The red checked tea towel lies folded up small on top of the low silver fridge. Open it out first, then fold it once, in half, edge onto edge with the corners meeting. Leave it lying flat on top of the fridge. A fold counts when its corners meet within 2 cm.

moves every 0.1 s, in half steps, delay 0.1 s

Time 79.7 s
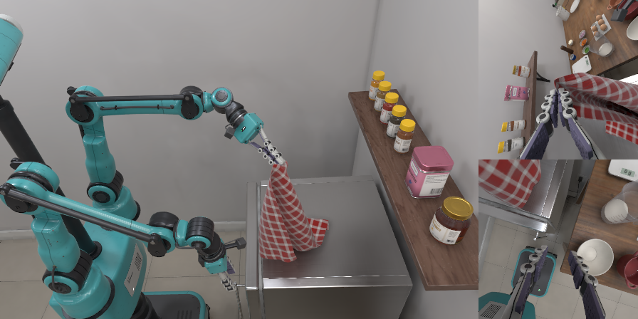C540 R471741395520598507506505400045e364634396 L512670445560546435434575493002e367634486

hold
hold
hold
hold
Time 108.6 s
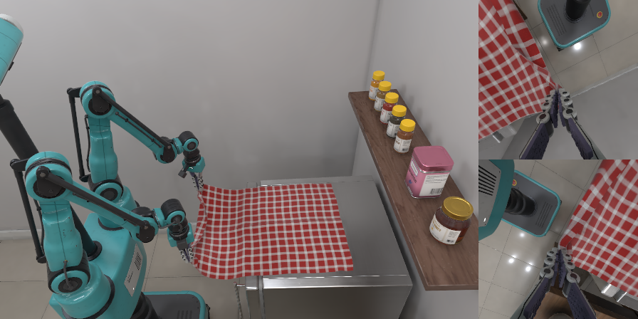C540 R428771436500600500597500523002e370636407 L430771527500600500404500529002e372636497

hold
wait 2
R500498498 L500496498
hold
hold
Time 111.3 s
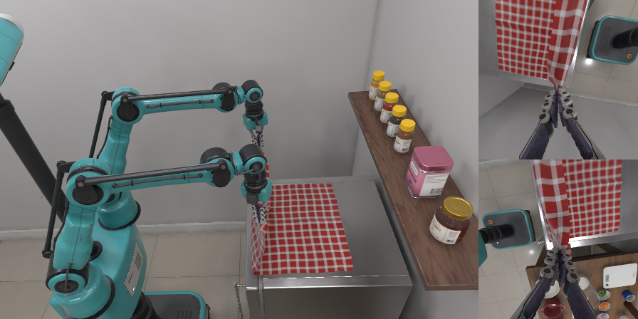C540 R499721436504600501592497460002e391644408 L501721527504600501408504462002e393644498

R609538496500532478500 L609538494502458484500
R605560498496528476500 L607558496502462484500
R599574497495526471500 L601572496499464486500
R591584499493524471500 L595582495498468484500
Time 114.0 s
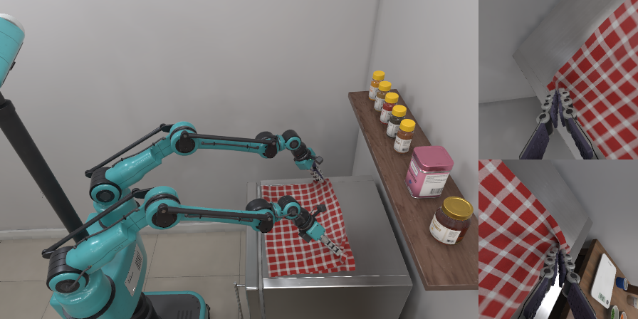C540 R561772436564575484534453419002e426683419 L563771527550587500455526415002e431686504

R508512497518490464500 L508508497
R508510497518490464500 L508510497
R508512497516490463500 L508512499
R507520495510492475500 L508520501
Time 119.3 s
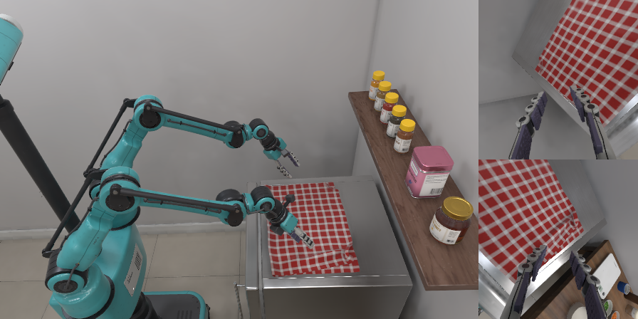C540 R531754435550587500562465430050e407655411 L532754527550587500439535429050e408655501

L498498498
hold
hold
R496496500 L496496498
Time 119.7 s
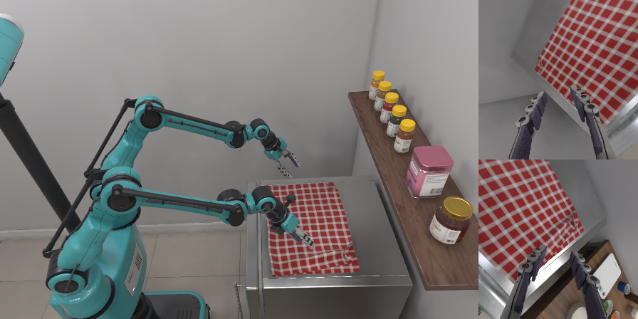C540 R532754435550587500562465430050e407656412 L532754527550587500439535429050e408655501

R496496498 L496496498
hold
R496496498 L496494498
hold
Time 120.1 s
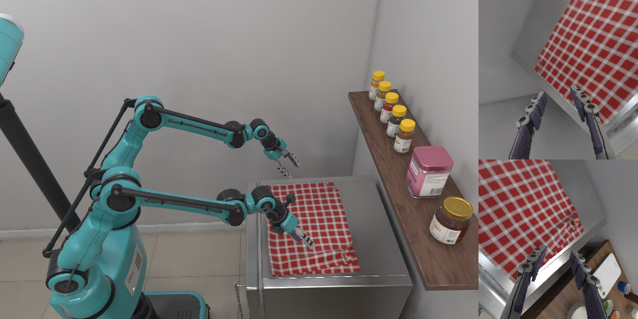C540 R531754435549587500562465430050e407655412 L532754527550587500439535429050e408655501

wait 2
R506496499506508499494 L508496499496486498500
R514498497512516499487 L518498498491474493500
R522500496516524500500 L524500496489464491500
R525502494518526500480 L526502497487462491500
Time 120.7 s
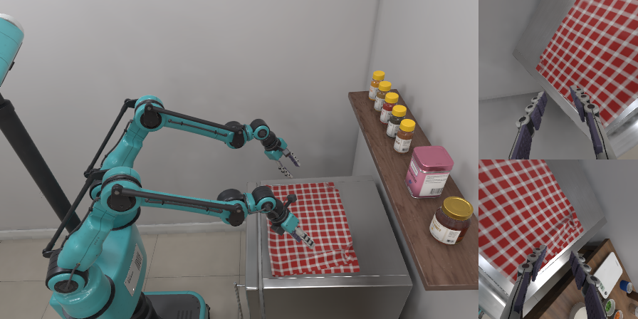C540 R533754435550587501559467426050e408656412 L534754527551586502445534424050e409655501

R525502494518526500500 L528502499487462491500
R525502494518524498493 L528502501485462489500
R526506497516524498500 L528504499485464489500
R528508497518524500493 L530506497485464489500
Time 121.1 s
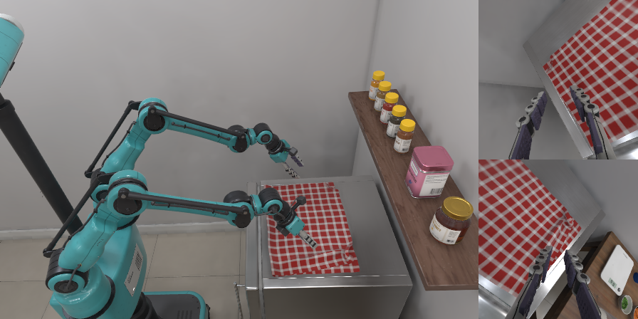C540 R538755435550587502546476414023e411659411 L539755527555583507467529410050e411657500

R530510497518526500500 L532510497485464489500
R531512495518526500494 L534512497483464486500
R533516495516526500500 L534516497483464486500
R537522496518524500491 L538520498483464486500
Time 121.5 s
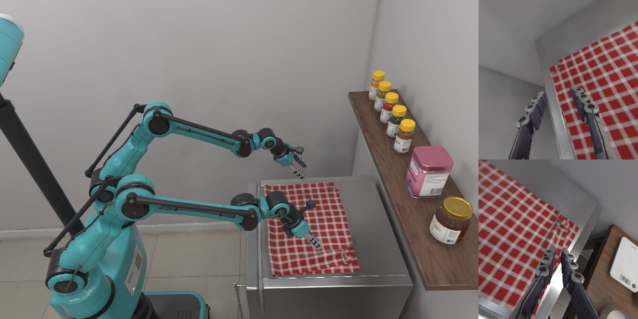C540 R543758434550586504531486406009e415663411 L545758527558580512490522403050e415661499

R547532496518524500500 L546528498483466486500
R557542495516524500500 L557538497483468486500
R567556496512518499500 L567554496487474489500
R571568497508512499500 L571566497493484493500
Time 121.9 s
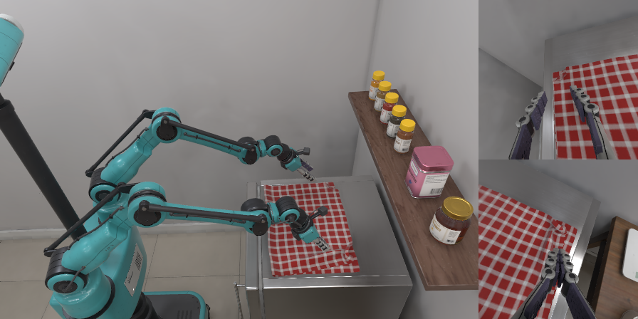C540 R552763434551586505516496401000e422672411 L554763527562577517513511401050e421668499

R562572498 L561570496496492496500
R548568499 L545566496
R526550501 L524550496
R508534499 L508534499
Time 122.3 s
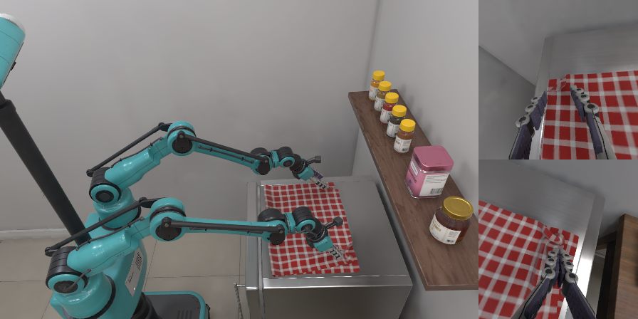C540 R564777434551586505511500401000e431690412 L565776527563575519521506402050e431683499

R498522498 L498522498
R496514498 L496514500
R498508498 L498508498
hold
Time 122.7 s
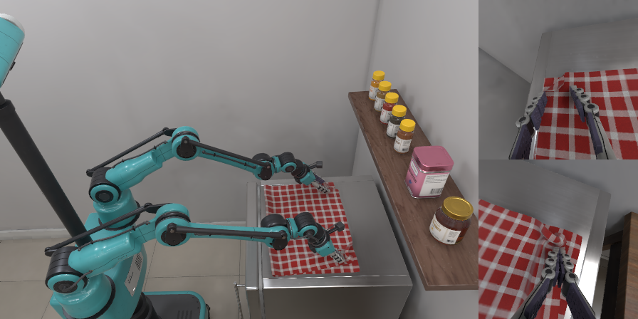C540 R565782434551586505511500401000e432695412 L567782526563575519521506402050e433688499

hold
hold
hold
L498498500
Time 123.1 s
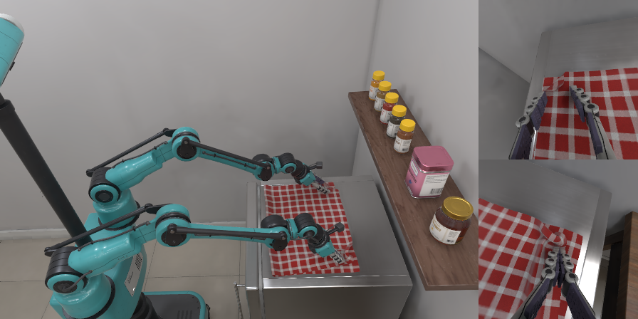C540 R565783434552586505511500401000e433695412 L567782526564575518521506402050e433689499

hold
L498500500
R498498498 L498502500
R499498494
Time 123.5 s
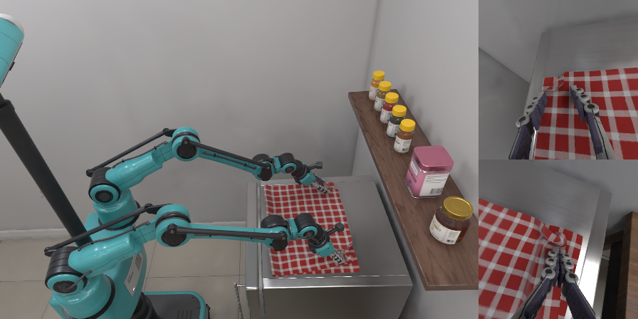C540 R565783434552586505511500401000e433695412 L567782526564575518521506402050e433689499

R499498488
R500498480
R499498474
R499498472
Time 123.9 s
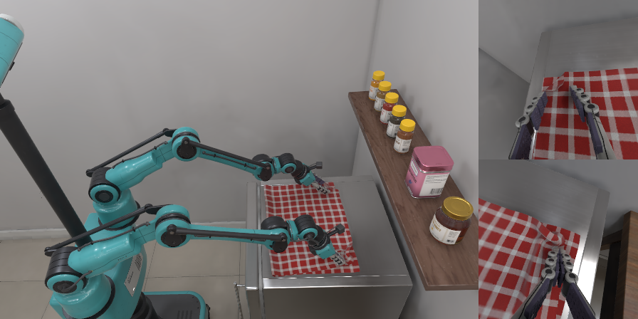C540 R565783432552586505511500401000e433695412 L567783526564575518521506402050e433689499

R497498472
R498498476
R498498480
R500498484
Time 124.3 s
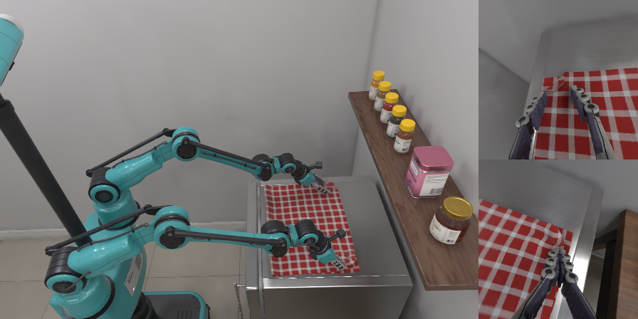C540 R565783427552585506511500401000e433694409 L567783526564575518521506402050e433689500

R499498488
hold
hold
hold
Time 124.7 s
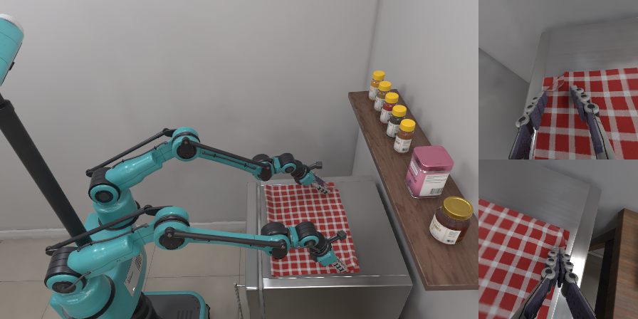C540 R565783426552585506511500401000e433693408 L567783526564575518521506402050e433689500

L502494498
R498500498 L506490499
L512490499
L516492502
L515494511
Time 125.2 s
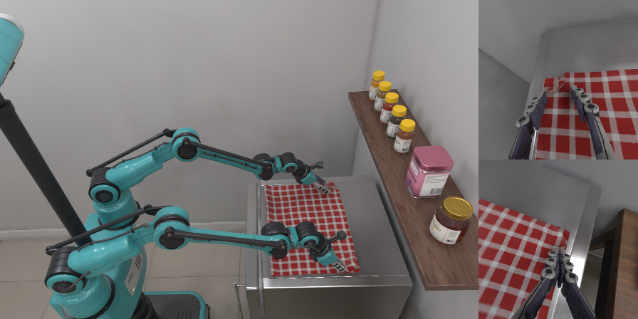C540 R565783426552585506511500401000e433693408 L568782526563575518521506402050e433690499

L510494523
L509492529500500498500
L509488529500500496500
L513488527503500494500
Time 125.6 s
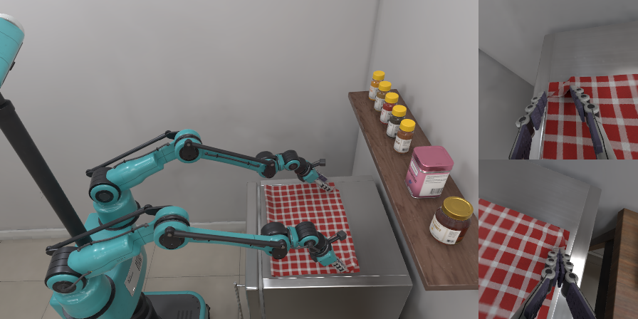C540 R565783426552585506511500401000e433693408 L570781530563575518521506402050e434693501

L515488528503500494500
L517494528501502494500
L515498528497502494500
L512506525
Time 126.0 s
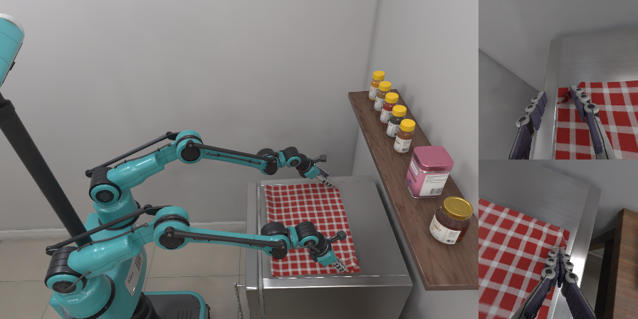C540 R565783426552585506511500401000e433693408 L573780535566573519521506402050e435696503

L508510521496502496500
L505510513496502498500
L501508506
L500504500
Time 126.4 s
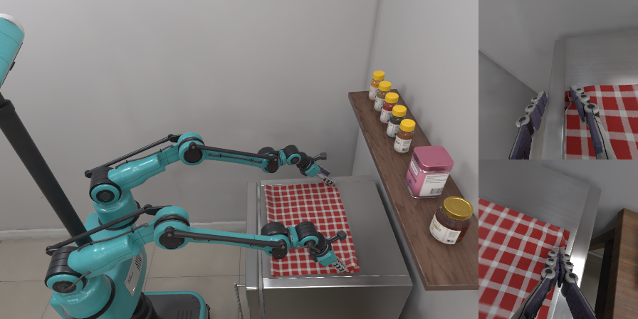C540 R565783426552585506511500401000e433693408 L575782540568572516520503402050e435700506

L500504500500500500500
R500500498
hold
hold
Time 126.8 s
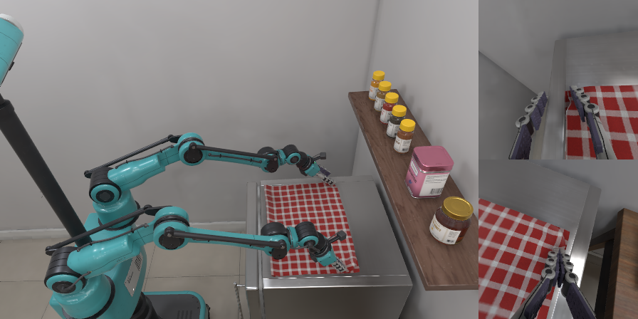C540 R565783426552585506511500401000e433693408 L575783540568572515519502402050e435701507

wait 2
R500498502
R499498508
R497498514
R496498522
R494498524
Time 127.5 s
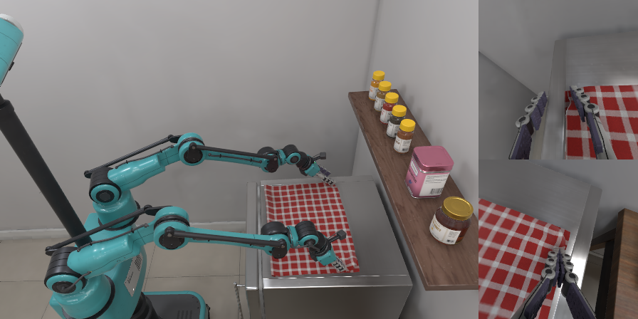C540 R565783427552586505511500401000e433694409 L575783540568572515519502402050e435701507

R494498524
R494498518
R497496514
R497488508
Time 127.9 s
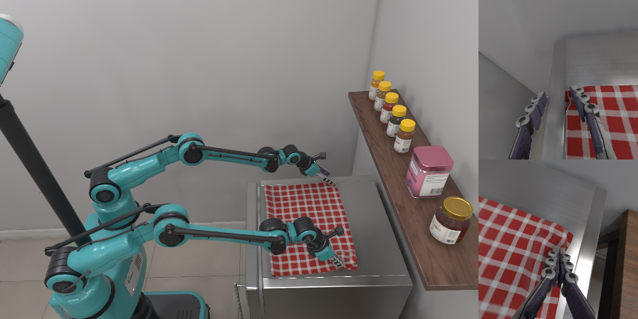C540 R564783431552585505511500401000e432693411 L575783540568572515519502402050e435701507

R495478510
R491470527
R490468545
R492476541
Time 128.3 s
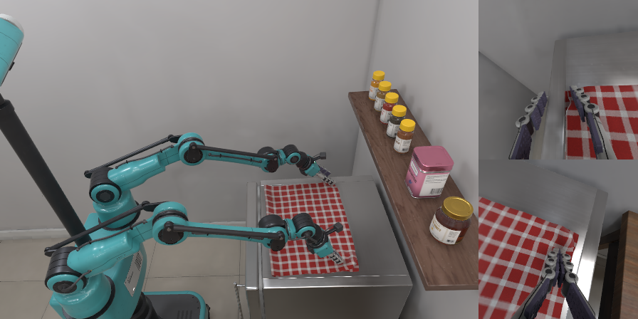C540 R563780433551586506511500401000e431691412 L576783540568572515519502402050e435701507

hold
hold
hold
hold
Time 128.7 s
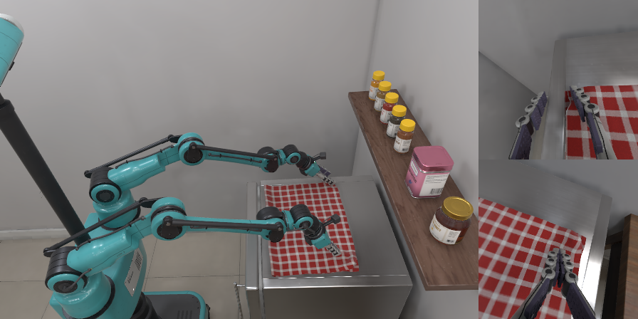C540 R562777439551586505511499401000e430690414 L576783540568572515519502402050e435701507

hold
hold
R502498500
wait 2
R498498498
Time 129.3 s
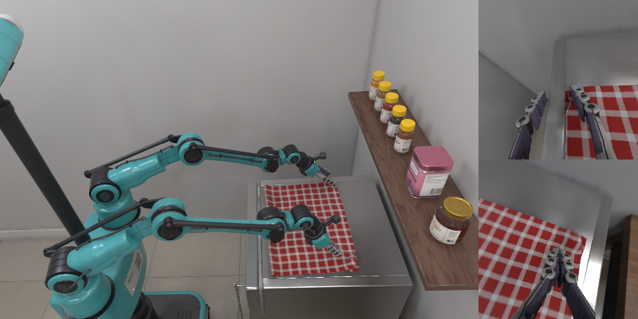C540 R562777439551586505511500401000e431690414 L576783540568572515519502402050e435701507

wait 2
R515486491501510492500
R532476483502520484500
R543474476502526478500
R543482472500528478500
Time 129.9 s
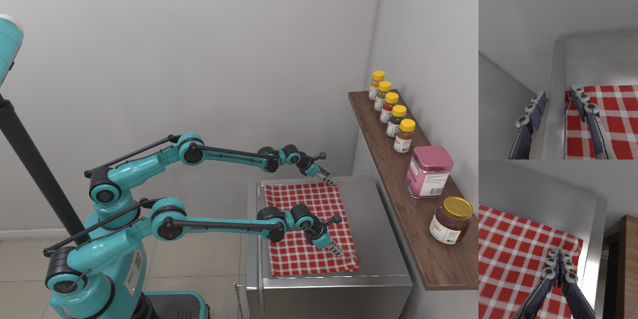C540 R565776437555583503506500400000e431691414 L576783540568572515519502402050e435701507

R541490470498530478500
R541496468498532478500
R540502464498532480500
R536506463496530482500
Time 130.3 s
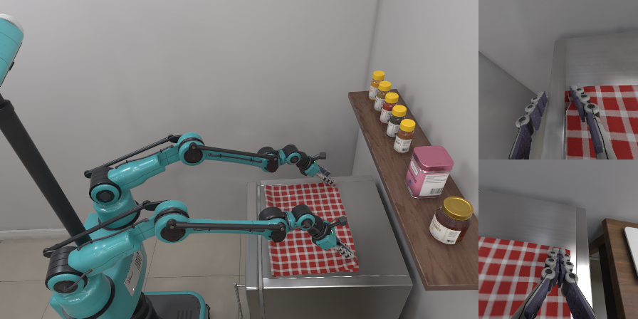C540 R573774432565575492487500401000e432695415 L576783540568572515519502402050e435701507

R525514470497520488500
R514522481
R503524492498504498500
R496522500
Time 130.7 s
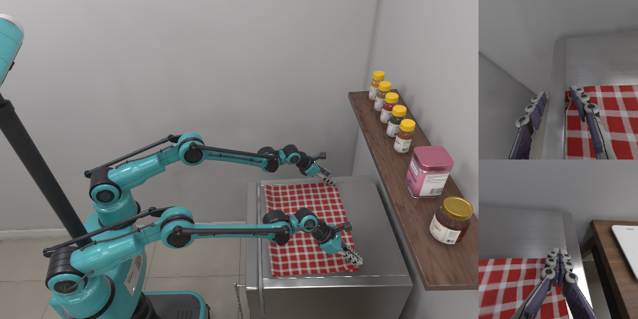C540 R578777427569570481474500403000e434703416 L576783540568572515519502402050e435701507

R487514509
R479506512
R472500515
R472500517
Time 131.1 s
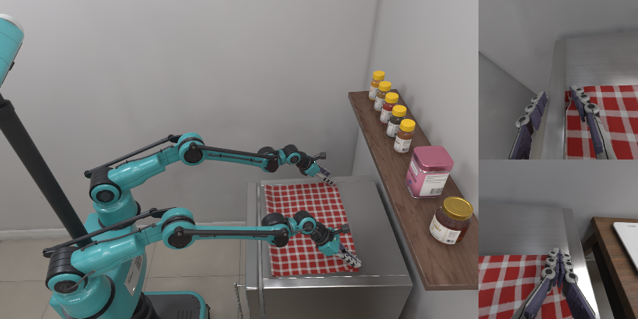C540 R577780428570569480473500404000e434704417 L576783540568572515519502402050e435701507

R472500519
R474500518
R483500512
hold
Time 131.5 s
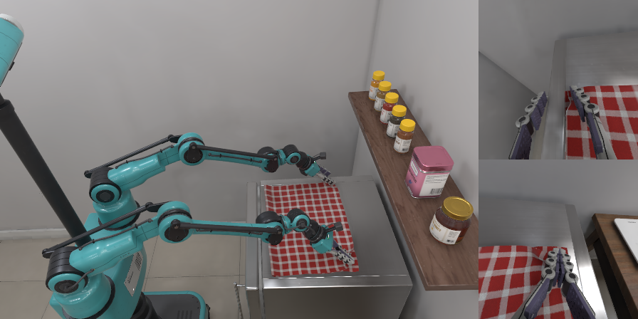C540 R572780432570569480473500404000e432698419 L576783540568572515519502402050e435701507

hold
R498498498
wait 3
R498502498
R498506500
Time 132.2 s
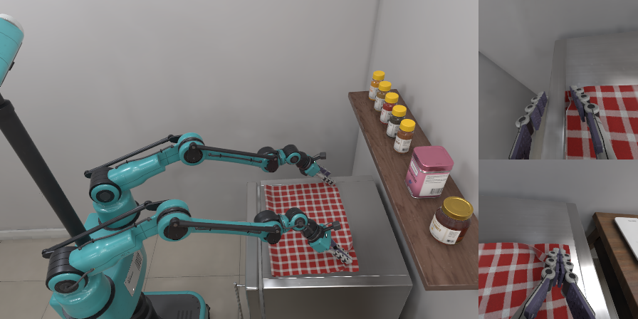C540 R571781432569569480473500404000e432698419 L576783540568572515519502402050e435701507

R498508498
R500508496
R507504493
R513500487
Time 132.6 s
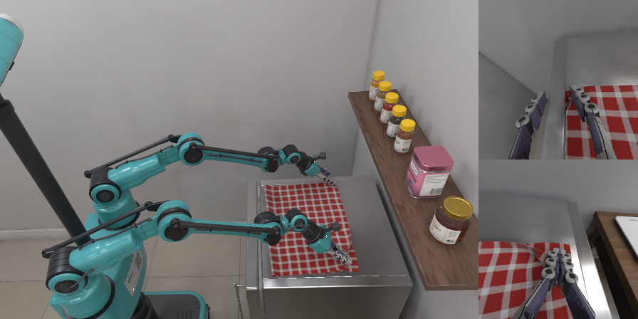C540 R571782432569569480473500404000e432699419 L576783540568572515519502402050e435701507

R517498486
R518498484
R515498485
R513496485
